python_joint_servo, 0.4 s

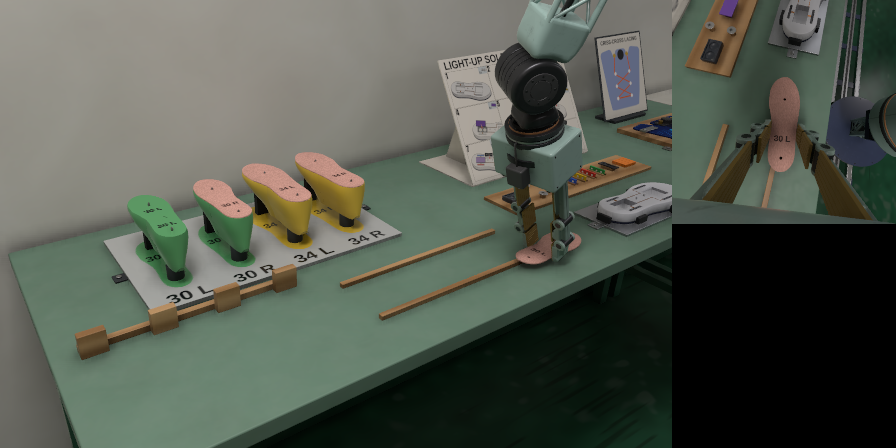R joints 64 32 130 -39 31 147, 159 -524 34, -35 -3 -94, -9 100 0, 49. Torso joints 27. Camera 1027 97 570, -49 -75 -45, -83 55 0
arm.servo_j([1.122, 0.555, 2.271, -0.685, 0.549, 2.560])
arm.gripper.move(0.049)
torso.move(0.027)

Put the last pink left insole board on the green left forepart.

arm.servo_j([1.119, 0.490, 2.246, -0.604, 0.626, 2.460])
arm.gripper.move(0.039)
